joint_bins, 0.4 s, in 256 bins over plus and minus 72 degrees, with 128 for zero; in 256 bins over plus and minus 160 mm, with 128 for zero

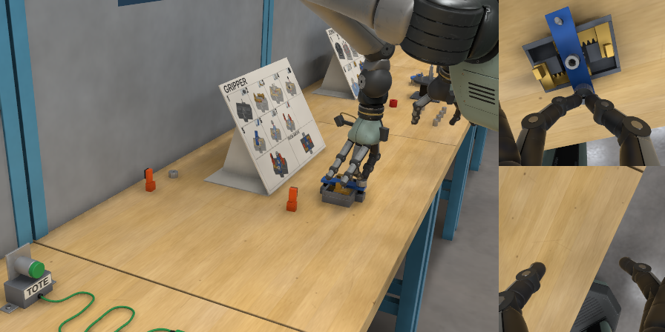R joints 108 41 -123 124 -72 -22 -73, 500 -248 145, 35 -17 -92, -44 -90 0, 89, tips 0 -54 146, 23 103 129, 0 53 147, -23 102 129. L joints 103 16 -126 118 -56 -4 -68, 400 77 73, 1 1 -100, 25 -97 -1, 2, tips 0 13 145, 23 -101 131, 0 -7 146, -23 -103 129. Torso joints 831. Base. Camera -632 969 619, 81 -45 -37, -47 -88 4

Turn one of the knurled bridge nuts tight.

129 128 128 129 128 129 128 180 128 128 128 128 128 128 128 128 128 128 128 128 129 127 128 129 128 129 41 17 128 128 128 128 128 128 128 126 128 128 128 128 126 128 128 128
